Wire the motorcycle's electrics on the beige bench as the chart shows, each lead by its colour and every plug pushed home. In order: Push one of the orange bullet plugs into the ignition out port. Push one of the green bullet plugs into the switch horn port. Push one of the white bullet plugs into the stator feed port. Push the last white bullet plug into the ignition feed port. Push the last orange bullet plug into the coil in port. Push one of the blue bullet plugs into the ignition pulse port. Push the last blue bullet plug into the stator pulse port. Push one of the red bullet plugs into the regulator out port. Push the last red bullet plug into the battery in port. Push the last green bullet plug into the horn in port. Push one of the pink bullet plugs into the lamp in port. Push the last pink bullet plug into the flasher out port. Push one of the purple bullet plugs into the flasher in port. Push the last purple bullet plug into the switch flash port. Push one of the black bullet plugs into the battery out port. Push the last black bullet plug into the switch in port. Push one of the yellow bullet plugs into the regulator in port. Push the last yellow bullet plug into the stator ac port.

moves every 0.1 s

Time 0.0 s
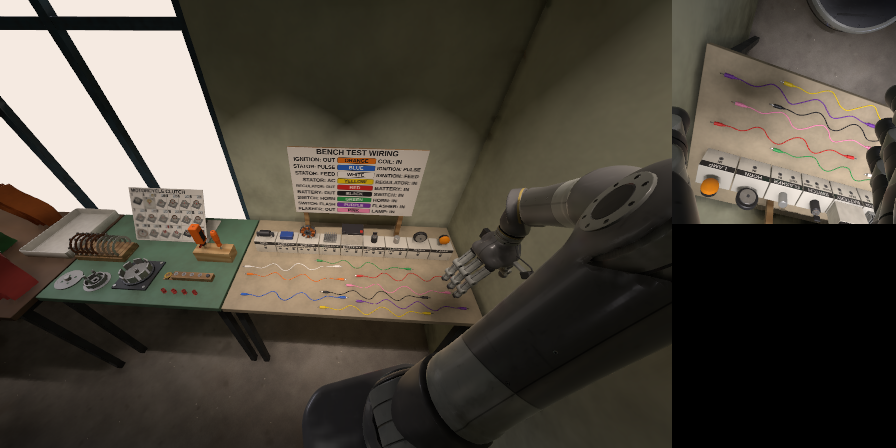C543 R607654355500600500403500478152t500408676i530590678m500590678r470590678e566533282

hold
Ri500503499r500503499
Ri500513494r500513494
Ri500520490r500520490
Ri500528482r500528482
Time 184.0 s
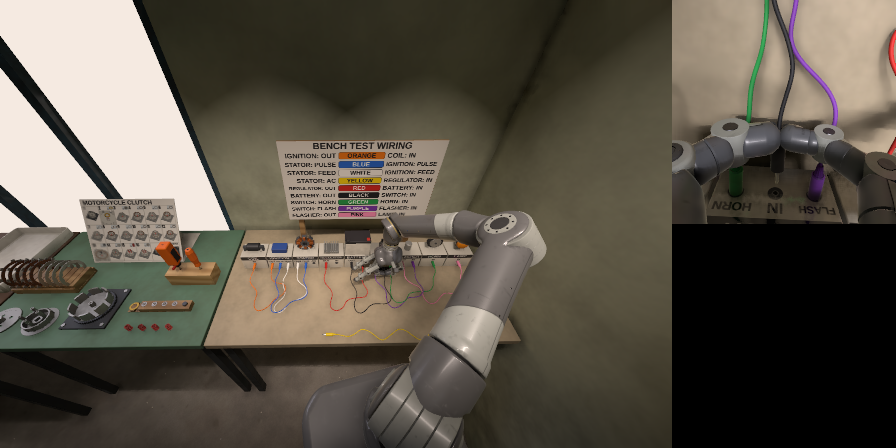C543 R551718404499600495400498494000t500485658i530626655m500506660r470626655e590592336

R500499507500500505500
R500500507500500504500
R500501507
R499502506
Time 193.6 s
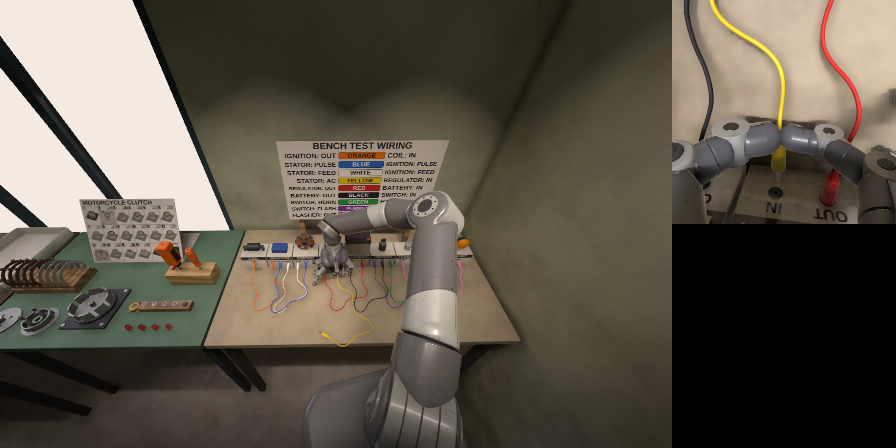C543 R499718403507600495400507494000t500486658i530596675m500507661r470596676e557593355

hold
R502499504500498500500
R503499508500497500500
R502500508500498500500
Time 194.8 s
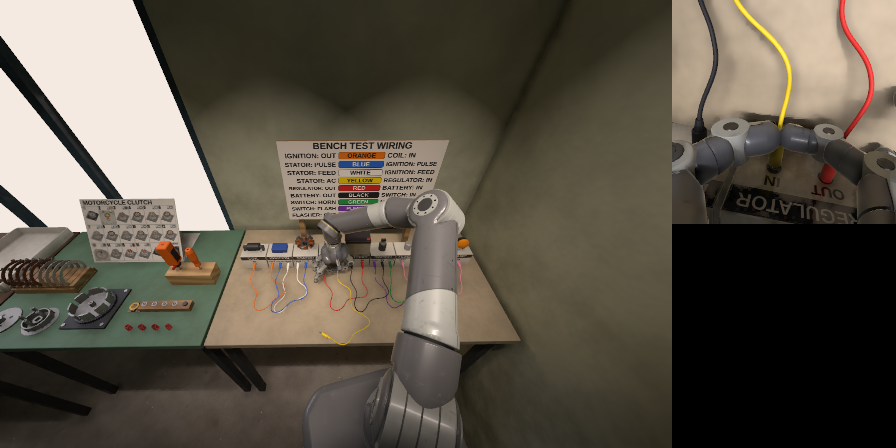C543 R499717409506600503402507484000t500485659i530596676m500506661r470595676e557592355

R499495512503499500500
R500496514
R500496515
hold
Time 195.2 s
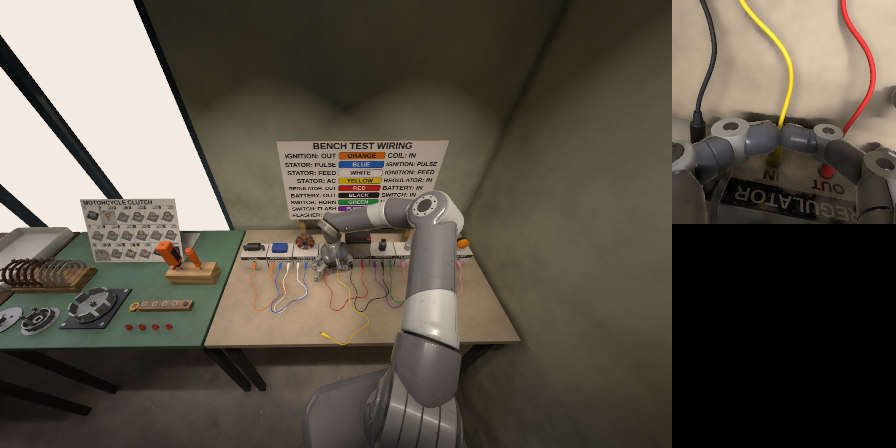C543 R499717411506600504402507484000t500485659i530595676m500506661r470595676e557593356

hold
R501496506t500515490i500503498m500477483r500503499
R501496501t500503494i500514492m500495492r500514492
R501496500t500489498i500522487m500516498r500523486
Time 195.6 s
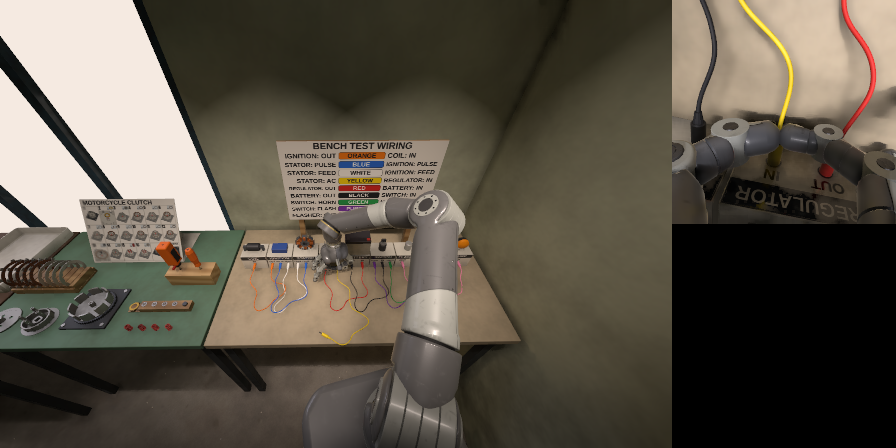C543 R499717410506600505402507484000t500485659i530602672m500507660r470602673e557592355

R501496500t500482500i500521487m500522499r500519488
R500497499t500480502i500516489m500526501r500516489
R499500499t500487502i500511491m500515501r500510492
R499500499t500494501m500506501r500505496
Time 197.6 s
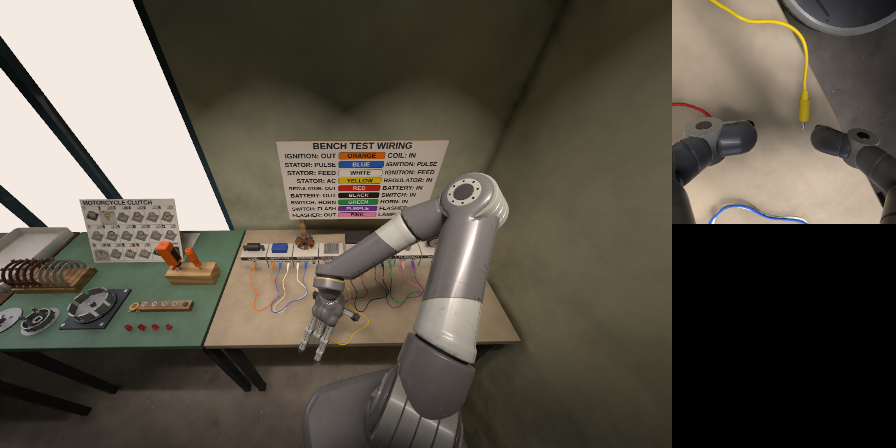C543 R493710345498600498446498416041t500467658i530622659m500531660r470623658e566573342

R498523479499494500500
R499518488499497500500
R500512493499499500500
R500505497
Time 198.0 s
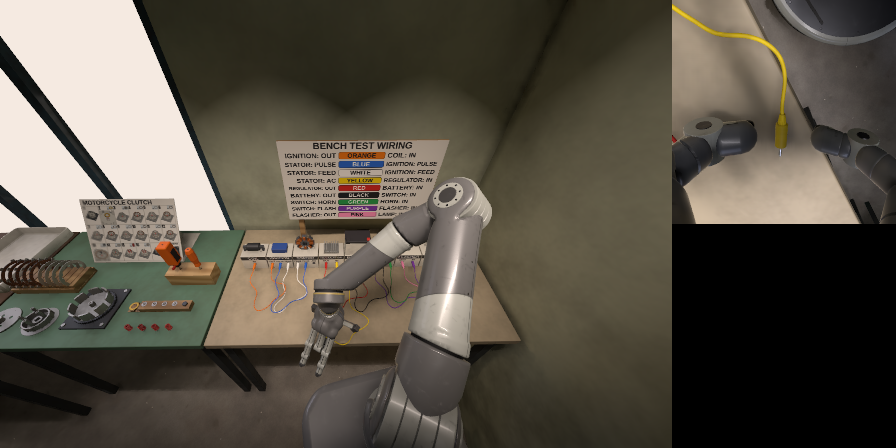C543 R492718338499600497452497413041t500467658i530622659m500531660r470623658e562579347

hold
hold
R500500500
R500501500t500505500i500503498m500496500r500501499
R500507500m500495500
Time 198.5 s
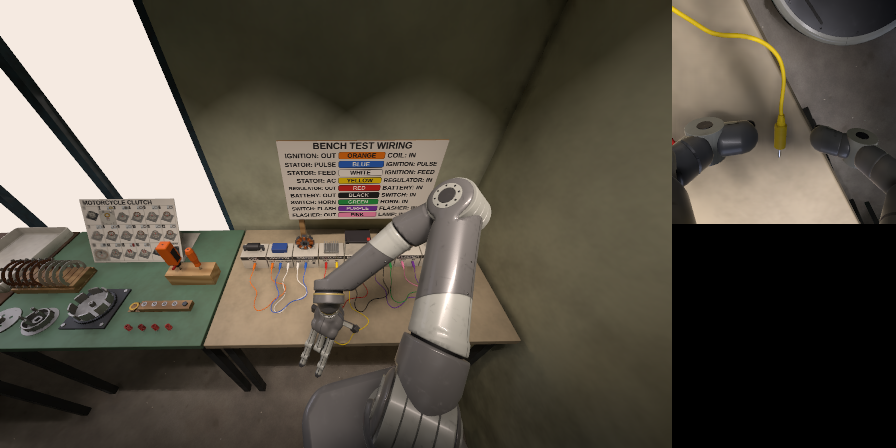C543 R492719338499600497452497413037t500469658i530623658m500529660r470623659e562579347

R500513500t500505500m500495500
R499515501500501500500t500504500m500495500r500502498
R499512500m500495500
R500508500t500503500m500495500
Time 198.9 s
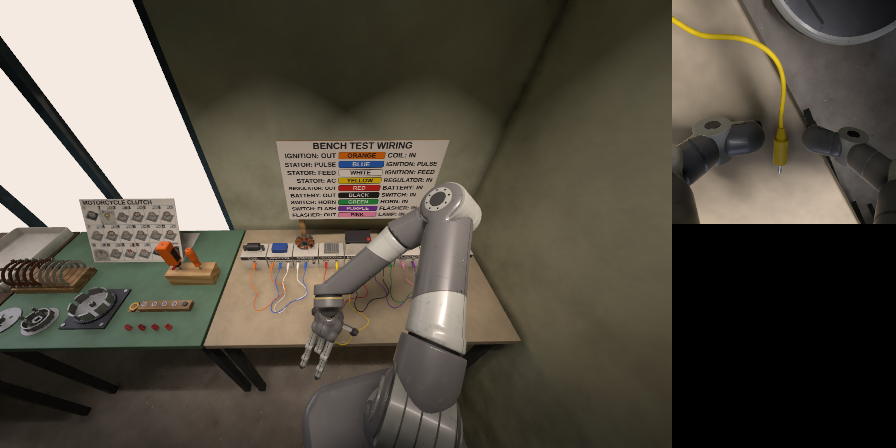C543 R492725338499600497451496413027t500473658i530624657m500523660r470622659e561584350

R501504501t500503500m500495500
Rt500503500m500495500
R500501499t500503500m500495500
Rt500504500m500495500
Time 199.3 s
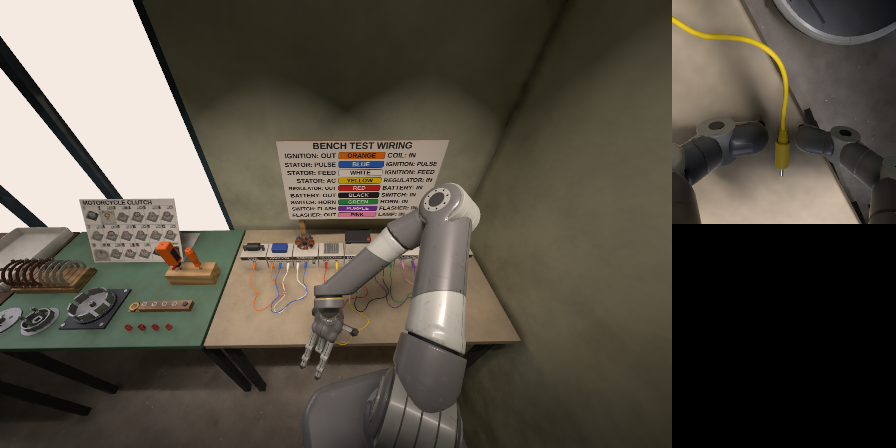C543 R492725339499600497451497413018t500476658i530625657m500517660r470622659e560585351

Rt500504500m500495500
Rt500504500m500495500
Rt500504500m500495500
Rt500504500m500495500
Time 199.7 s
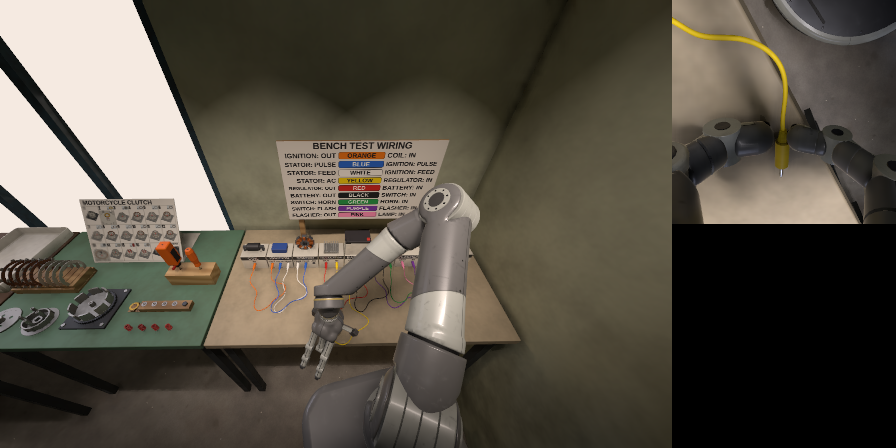C543 R492725338499600497451497413008t500480658i530625657m500512660r470622659e560585351

Rt500504500m500495500
Rt500504500m500495500
Rt500504500m500497500
Rt500500499m500499499
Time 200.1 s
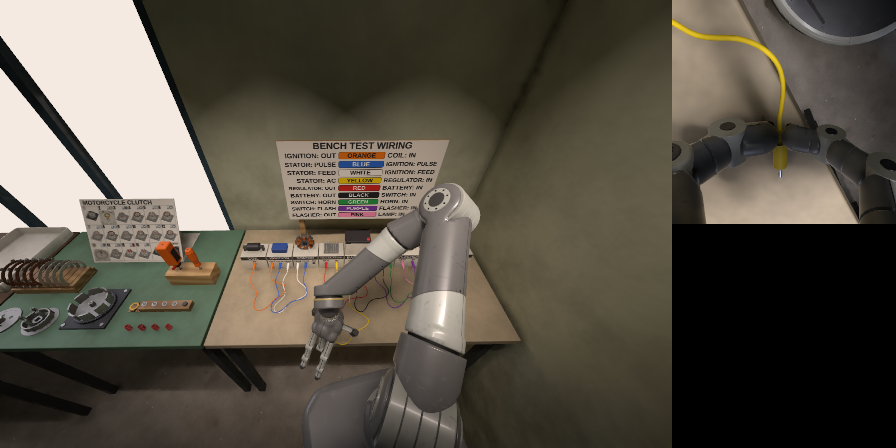C543 R492725338499600497451497413002t500483658i530625657m500508661r470622659e560585351

Rt500502498i500497502m500495496r500501499
R500500500t500503498i500495504m500493496r500499500
R500498500i500495504m500494497
R500495500m500496499e505498498
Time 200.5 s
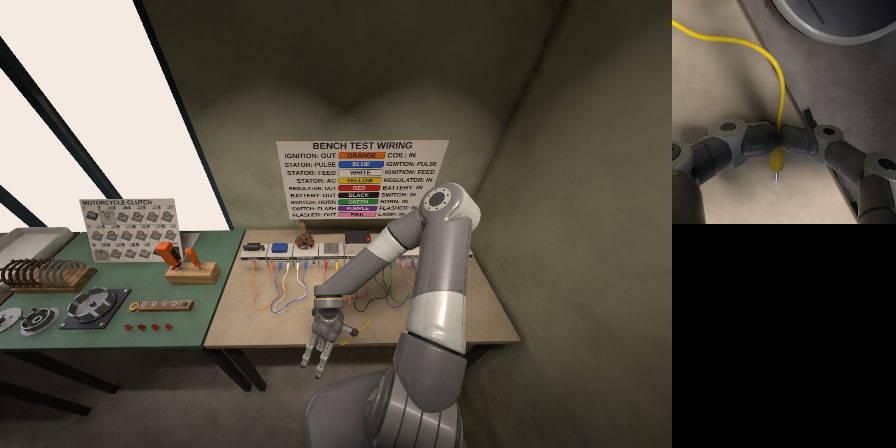C543 R492725338499600497451497413000t500484657i530620660m500506659r470617664e560584351

R500490500t500503499i500497503m500496498r500502498
R500485502t500504499i500497503m500495498
R497477509500503500500t500504498i500496504m500494497r500503497
R494471518499507501500t500505498i500496503m500493496r500503497
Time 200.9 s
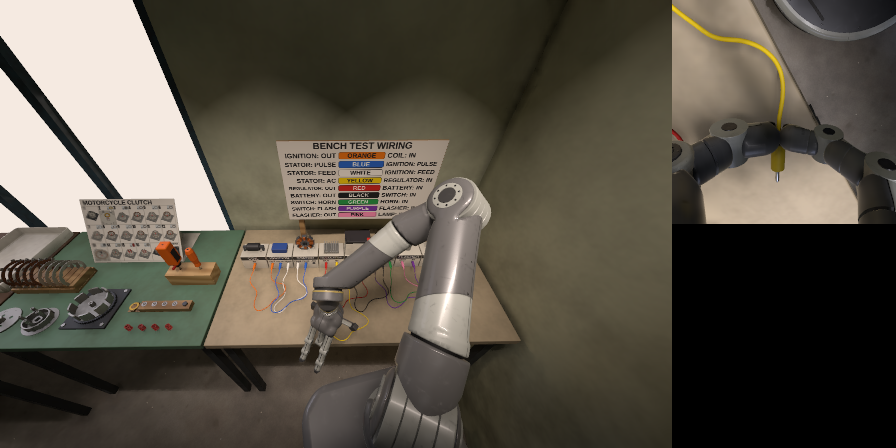C543 R491716341498600497448497415000t500485657i530617664m500506660r470615665e562579347

R491472531498512501500m500492495r500503498e511489490
R487476541497516501500t500506497i500500499m500491495e509499496
R484483545496520502500i500498501m500490495e504507502
R483490546496524502500t500507496i500497502m500489494r500502498e501513507
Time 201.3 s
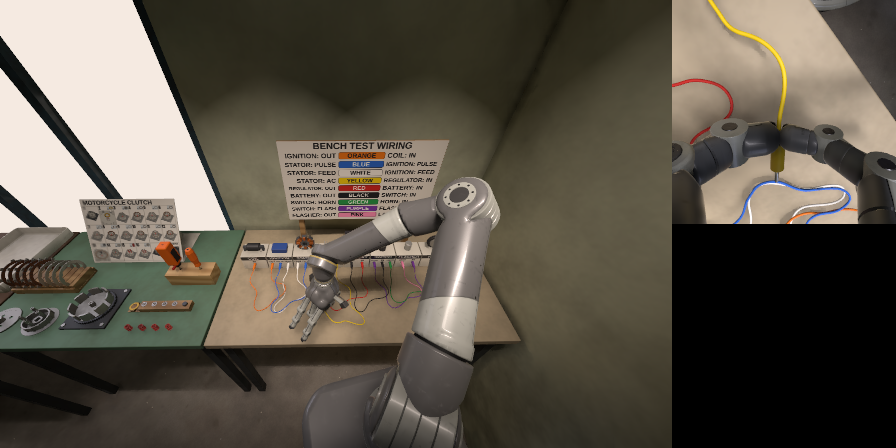C543 R486707356495600494430492429000t500485658i530615665m500506660r470616664e565577345

R484497547497525502500e499516510
R484502547497524503500t500508496i500496503m500488493r500499500e496520512
R485507546498524503500e494522513
R485511545499524503500t500509495i500497502m500486491r500503498e493524513
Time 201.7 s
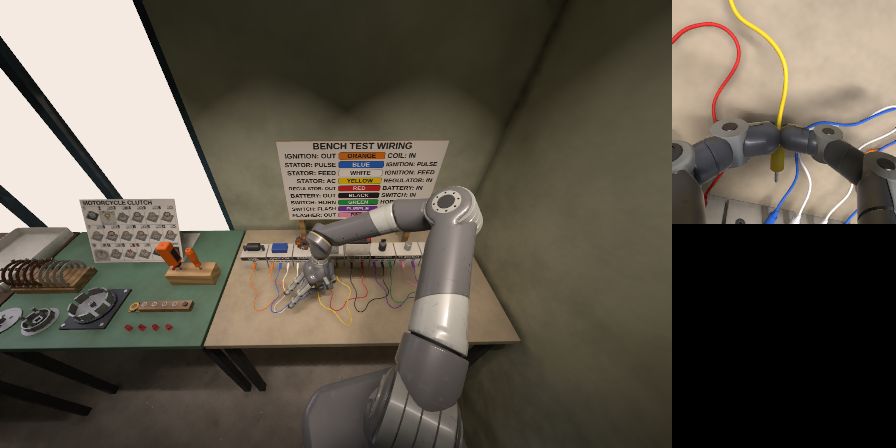C543 R478709380488599492407486465000t500485658i530610668m500506660r470610668e563587350

R486515544499522504500
R488517543499520503500t500510494i500497502m500484490r500504497
R492516539500515502500
R495514532501508502500t500511494i500497502m500483489
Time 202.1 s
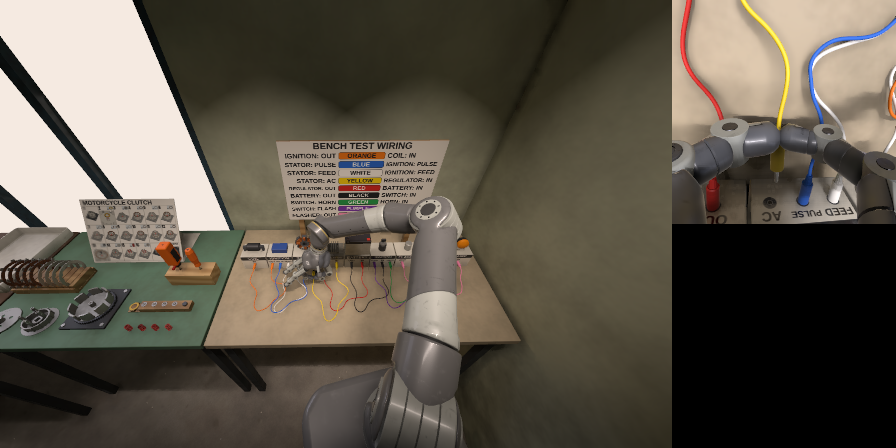C543 R473715398482598493402482491000t500485658i530607670m500506660r470614666e558597356

R498511523501504501500i500497501m500482488r500498501
R500507514t500512493i500497501r500497502
R500503506t500513493i500497501m500481487r500496503
Rt500513492i500498501m500480486r500495503
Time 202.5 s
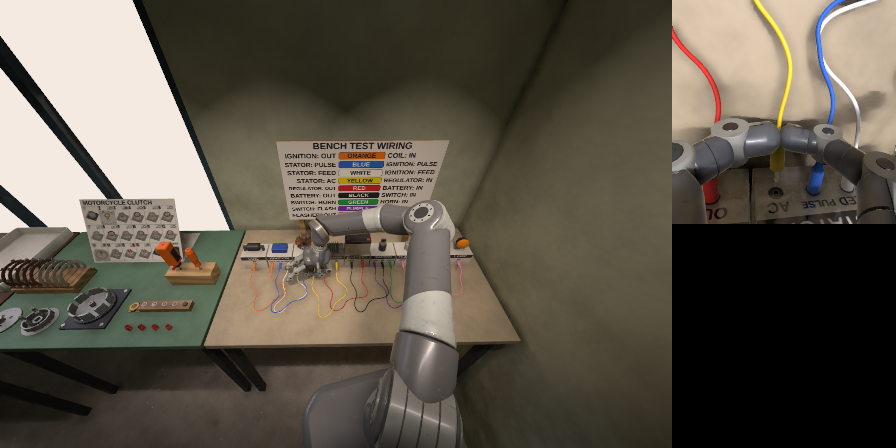C543 R473718403482598494402481494000t500486658i530603672m500506661r470611668e556601358

hold
Rt500514492i500498502m500478485
R500500500t500514491i500498502m500478484r500496502
R500499504t500515491i500497502m500477484r500495503
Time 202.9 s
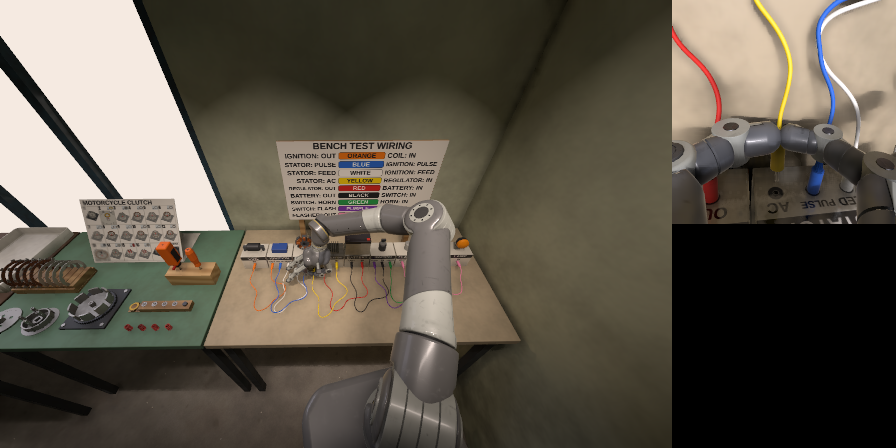C543 R473718403482598494402481493000t500486658i530602673m500506661r470606671e556601358

R500499507t500515490i500497501m500476483r500494503e501506501
R499500507t500516490m500475482r500494503e500506501
R499501507i500497501r500495502
R499501506t500517489m500474481r500495502
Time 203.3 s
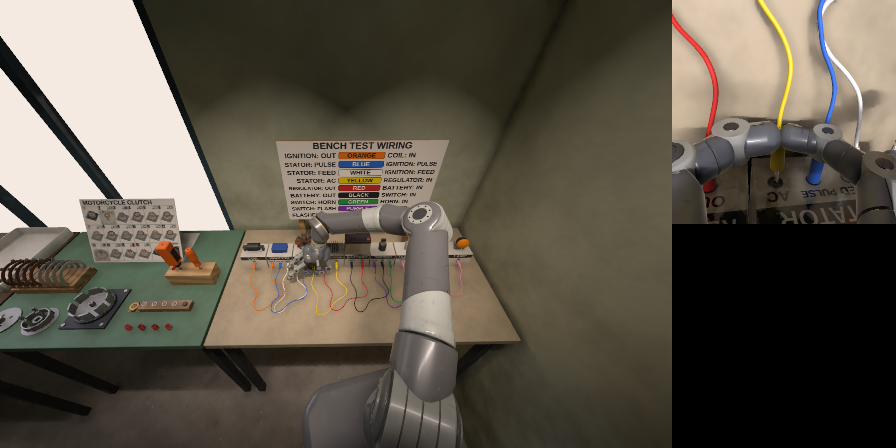C543 R472718407481598494402481493000t500486659i530598674m500506661r470601673e555603359

R500502506501501500500
R500499507504499500500i500497501m500473480r500495503
R500495507507497500500
R500493507508497500500
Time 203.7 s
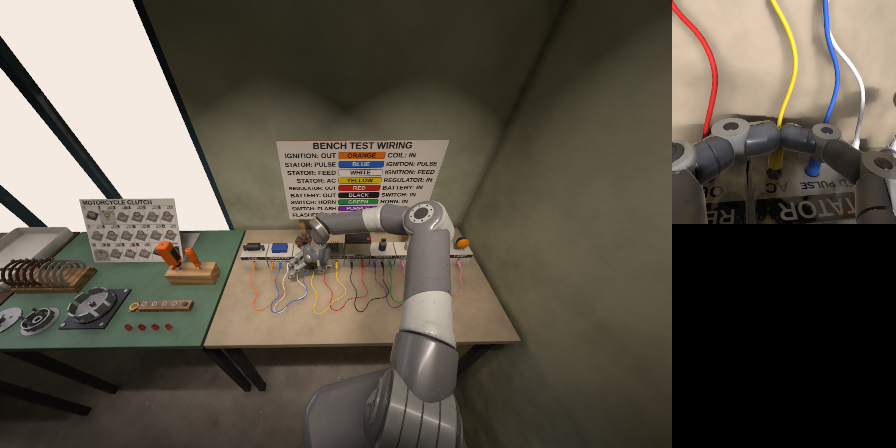C543 R472718408480598499402480490000t500485659i530595675m500505661r470598675e556602358

R500492508507498500500t500519488i500499501m500473479r500497501
R501493510505499500500
R501495512
R501496513
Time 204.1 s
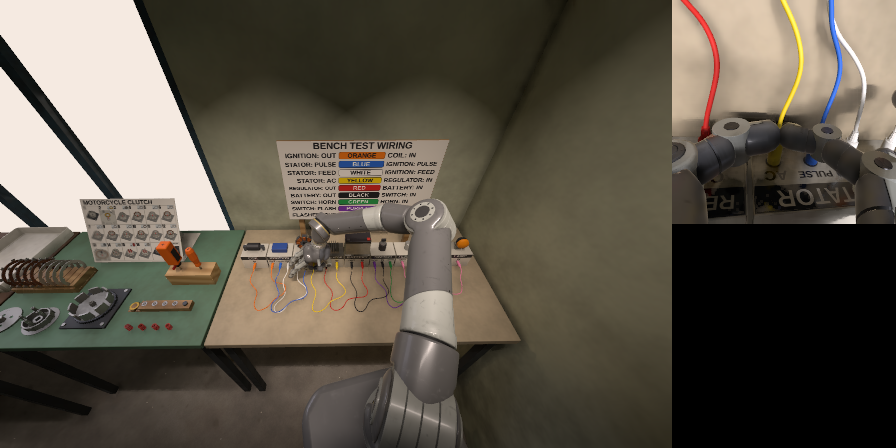C543 R472716411481598504403481488000t500486660i530595676m500506662r470595676e556600358

R501497511
R501496511
hold
hold
R501496506t500516490i500503499m500476483r500503499
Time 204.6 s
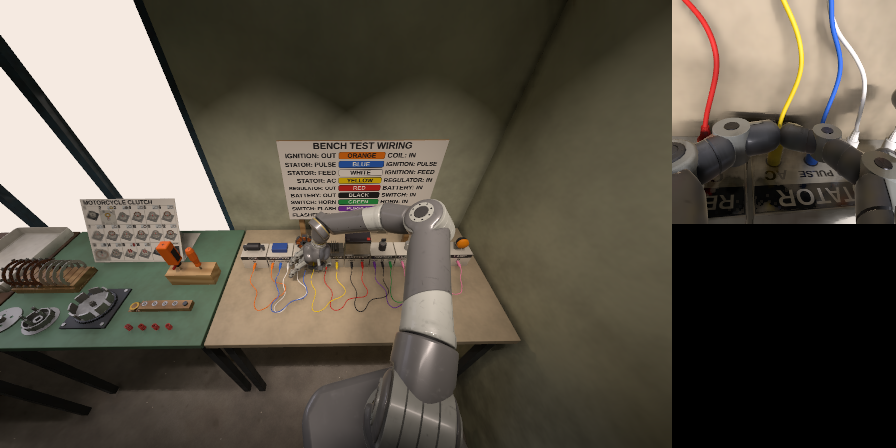C543 R472717411481598503403481488000t500486660i530595676m500506662r470595676e556601358

R500496501t500500504i500514492m500498502r500513493
R500497500t500476514i500521488m500524511r500519489
R500497500t500467514i500521487m500537513r500522486
R499499499t500465511i500518487m500541513r500519486
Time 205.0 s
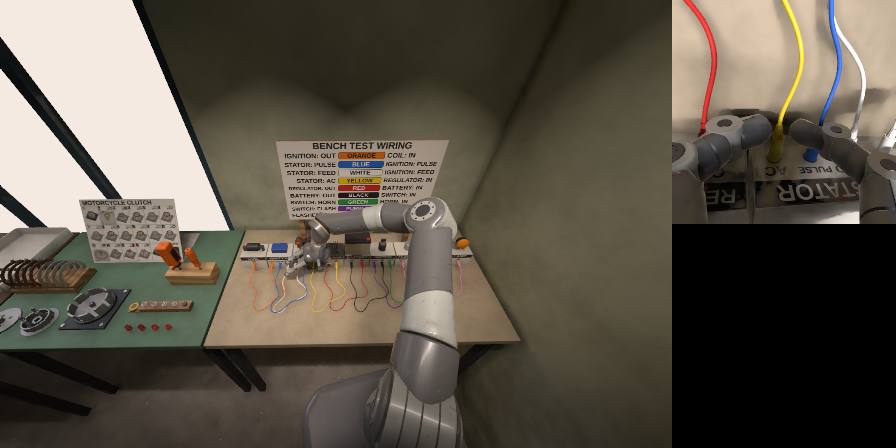C543 R472715410480598505403481487026t500473671i530614666m500522672r470612666e556599357

Rt500473504i500511491m500526506r500511491
R503502500t500476502m500526506r500506495
R503502500t500480498m500527505r500503498
R501495497t500486497m500528504
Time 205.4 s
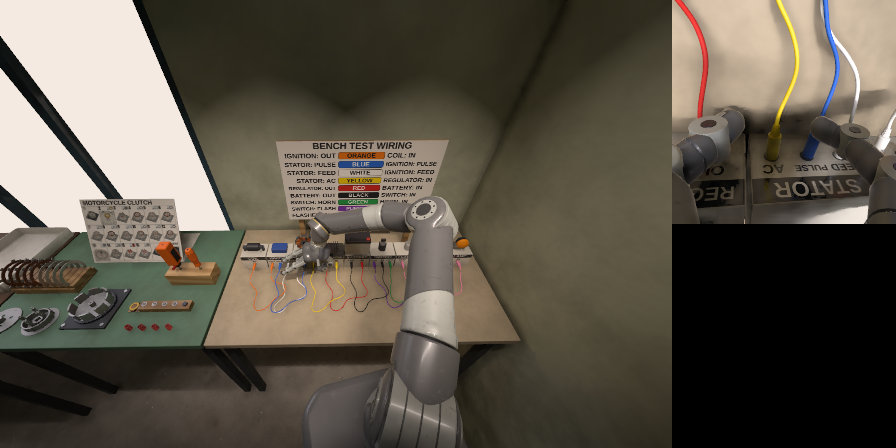C543 R472714409480598505403481488057t500454676i530624657m500533676r470625657e556598357

R500486492t500487497m500529503e504490496
R500470485499501498500t500491499m500506500e504477492
R501455477498502496500t500495500m500492499e501464487
R499447473498503493500t500505502m500488499e495457484
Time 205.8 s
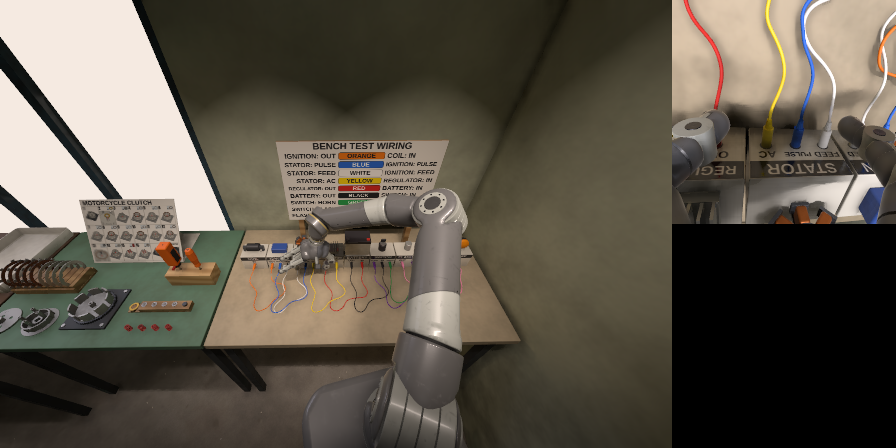C543 R472702403483598505402484489090t500442673i530624657m500555679r470625657e558588353

R499452470497504491500t500508502
R499478463496505491500t500509502
R499503458496505491500
R499505461497504493500
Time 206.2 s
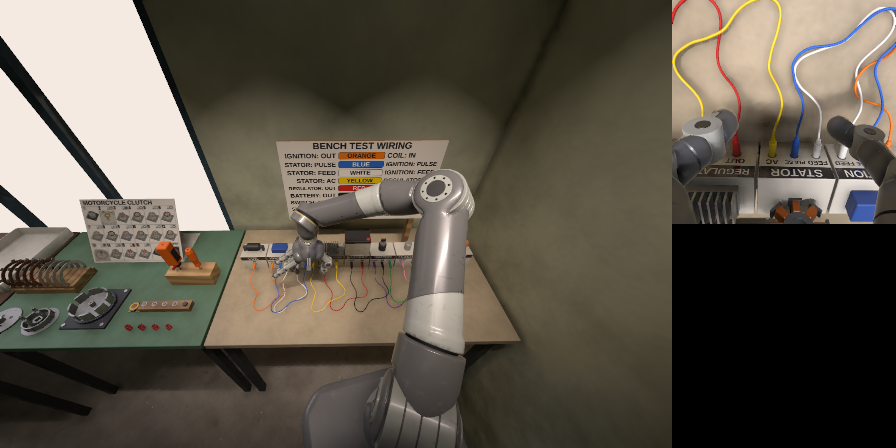C543 R472691387496600501400496497074t500450676i530624657m500547678r470625657e552574348

R500494468e498487493
R502489478499501498500e503491493
R502491488e501493495
R500496495
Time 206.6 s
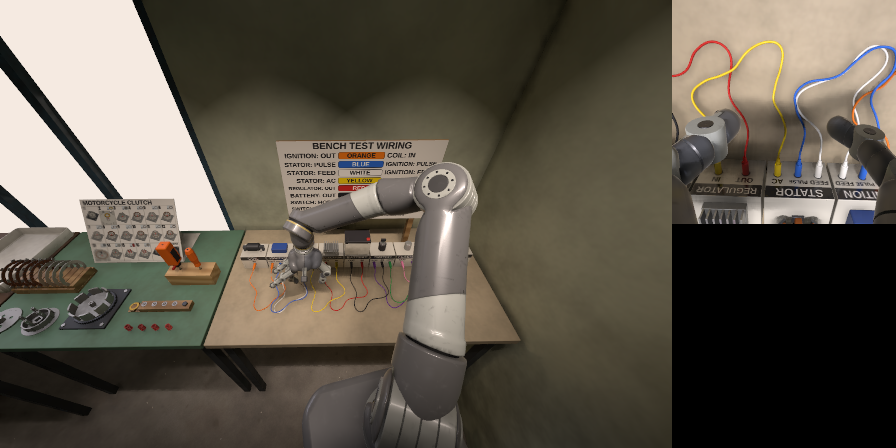C543 R472688377500600501400500499073t500451676i530624657m500547678r470625657e552569345

hold
R500500500
hold
hold
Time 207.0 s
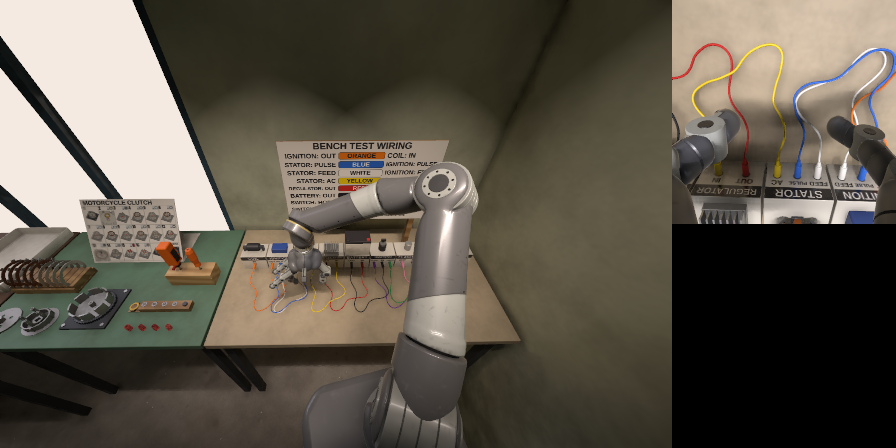C543 R472688376500600500400500499073t500451676i530624657m500547678r470625657e552569345

hold
hold
hold
hold
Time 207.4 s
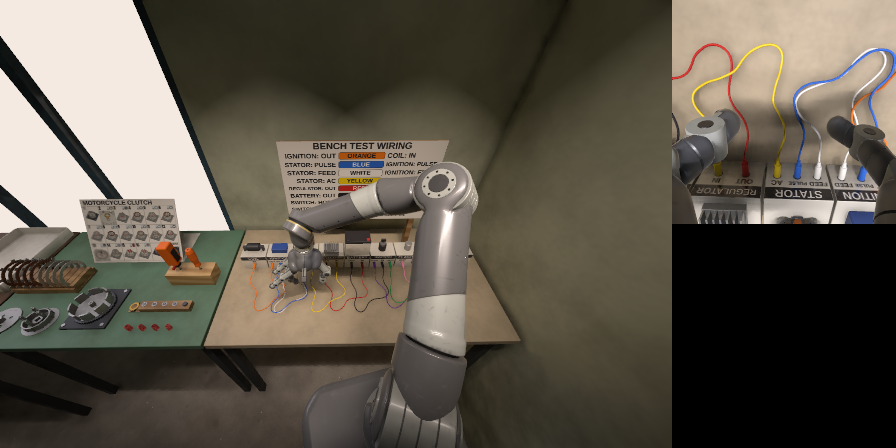C543 R472688376500600500400500499073t500451676i530624657m500547678r470625657e552569345

hold
hold
hold
hold
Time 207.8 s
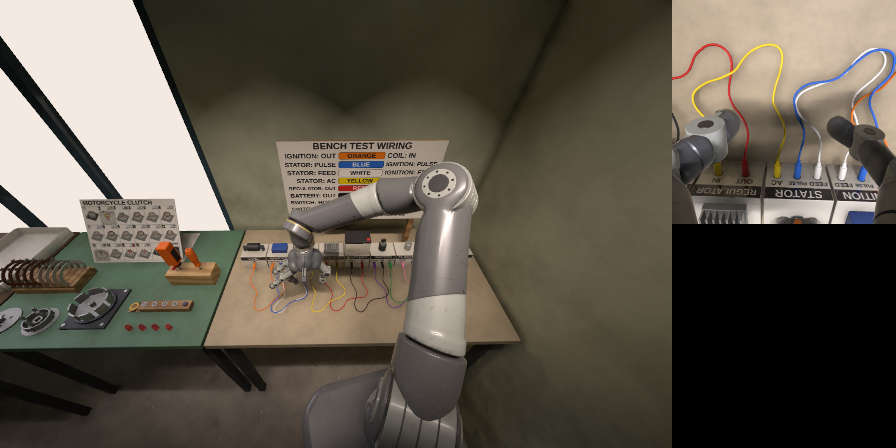C543 R472688376500600500400500499073t500451676i530624657m500547678r470625657e552569345

done
